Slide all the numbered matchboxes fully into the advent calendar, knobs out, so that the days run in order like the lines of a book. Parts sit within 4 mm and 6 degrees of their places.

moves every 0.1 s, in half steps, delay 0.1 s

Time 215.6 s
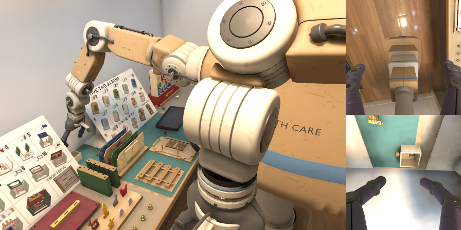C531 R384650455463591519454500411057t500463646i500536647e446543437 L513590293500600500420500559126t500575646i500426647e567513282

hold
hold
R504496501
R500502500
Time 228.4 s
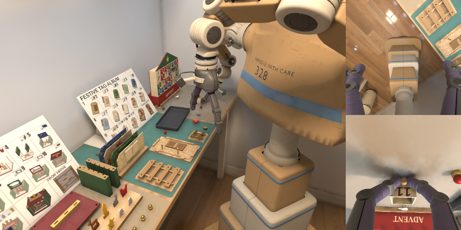C531 R543670585456586524453500412008t500488647i500513648e546564559 L520590396500600500460500592126t500575646i500426647e561513360

R501494496t500507496i500489495
R503464496t500508497
R500428502t500506498i500491497
R489406519500498502500i500492497
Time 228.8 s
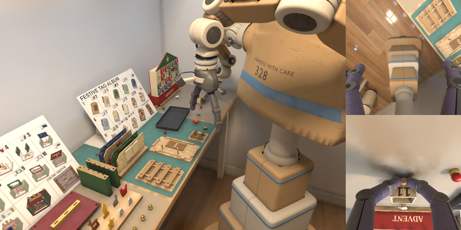C531 R542666585456586524453500412007t500489646i500512647e544559559 L520590396500600500460500592126t500575646i500426647e561513360

R474400537501498504500i500491497
R462408553501498506500t500507497i500490496
R452416564501496508500
R447420569503496508500t500505498i500493497
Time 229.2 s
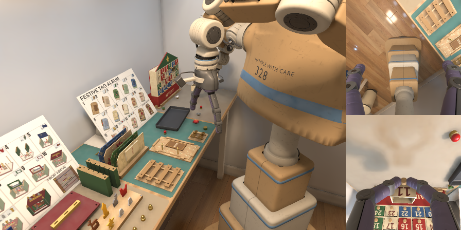C531 R536646593453585524454500411007t500489646i500512647e538547557 L520590396500600500460500592126t500575646i500426647e561513360

R445422571503496508500t500503499i500494498
R437434568
R430450561501498504500i500494498
R434470549503500505500t500505498i500493497
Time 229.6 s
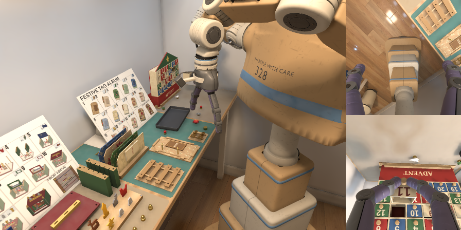C531 R523632608449583523457498410008t500489646i500512647e536542556 L520590396500600500460500592126t500575646i500426647e561513360

R447486533i500492497
R469494516t500506498i500491497
Rt500507497i500491496
Rt500505498i500494498
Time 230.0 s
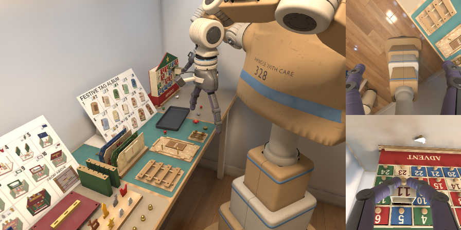C531 R513630614448582524457499410007t500489646i500512647e536542556 L520590396500600500460500592126t500575646i500426647e561513360

Rt500504498
hold
hold
Ri500494498
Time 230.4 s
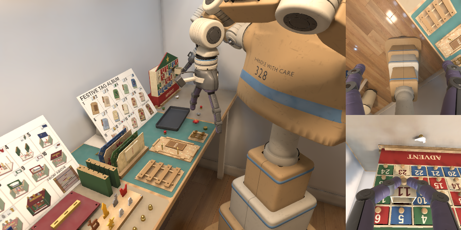C531 R513630614448582524456499410008t500489646i500513647e536541556 L520590396500600500460500592126t500575646i500426647e561513360

hold
hold
R496494501498500498500
R489492506496500497500
R487494508
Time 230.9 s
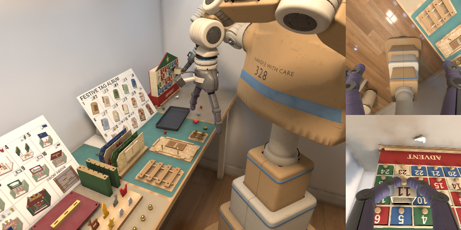C531 R511629615449583523456498410008t500489646i500513647e536541556 L520590396500600500460500592126t500575646i500426647e561513360

R491496507
R489496504
R487496504
R492496503
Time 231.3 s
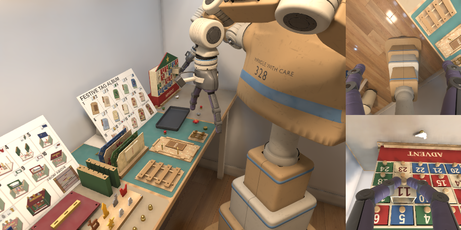C531 R508629616449583523456498410008t500489646i500513647e536542556 L520590396500600500460500592126t500575646i500426647e561513360

hold
hold
hold
R485496508
R467496517
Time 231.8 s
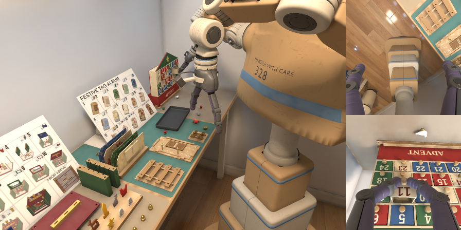C531 R508630617449583523456498410008t500489646i500513647e536543556 L520590396500600500460500592126t500575646i500426647e561513360

R463498519
R467496515t500503499i500495498
R480496509500500500500t500501500i500498500
R492494503t500499500i500501500
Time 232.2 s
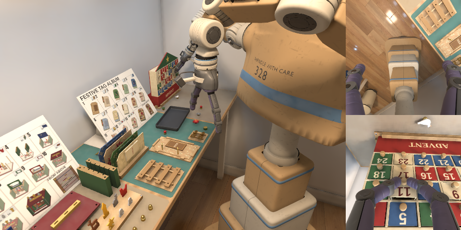C531 R500630621449583523457498410008t500489646i500513647e538546557 L520590396500600500460500592126t500575646i500426647e561513360

R500496500t500497500i500503500
R507496495t500495500i500505500
R531496482t500493500i500507500
R558494466i500504500
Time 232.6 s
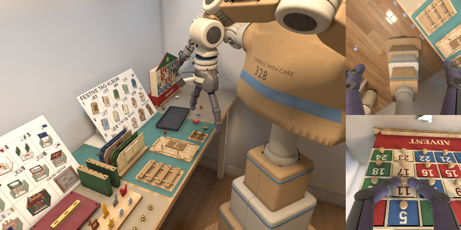C531 R500630620449583523457498410015t500485646i500516647e537544557 L520590396500600500460500592126t500575646i500426647e561513360

R577486447499500496500t500485500i500514500
R583480433497500492500t500476500i500524500
R580474425496500489500t500467499i500534499
R576470420496500489500t500462499i500538499
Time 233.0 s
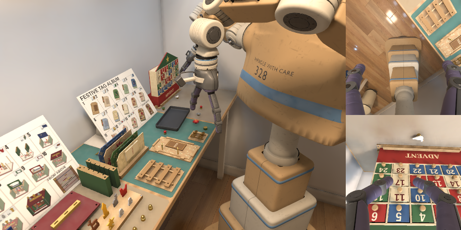C531 R515627609452585523456499410052t500465647i500533648e533535553 L520590396500600500460500592126t500575646i500426647e561513360

R572470420496500487500t500468500i500535499
R570470421494500487500e491458480
R563474432494500489500e504460486
R551478445495500493500t500496499e509466491
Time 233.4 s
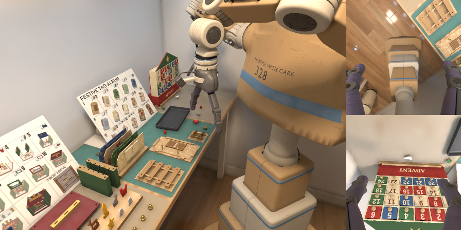C531 R530621594459589521455501411126t500428647i500572647e530526548 L520590396500600500460500592126t500575646i500426647e561513360

R531486468e507480495
R512494488496498497500t500499499
hold
hold
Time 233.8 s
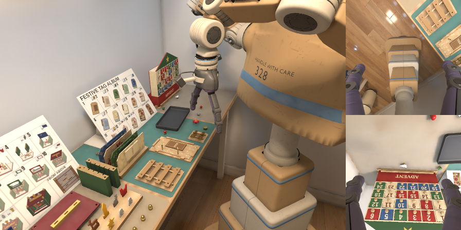C531 R535620588462590519455500411126t500426646i500574647e531523547 L520590396500600500460500592126t500575646i500426647e561513360

hold
hold
hold
hold
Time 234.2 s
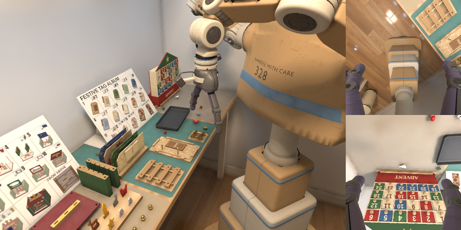C531 R535620588462590519455500411126t500426646i500574647e531523547 L520590396500600500460500592126t500575646i500426647e561513360

hold
hold
hold
hold
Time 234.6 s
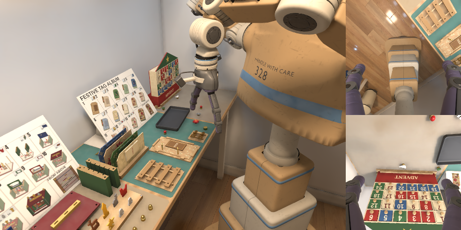C531 R535620588462591519455500411126t500426646i500574647e531523547 L520590396500600500460500592126t500575646i500426647e561513360

done
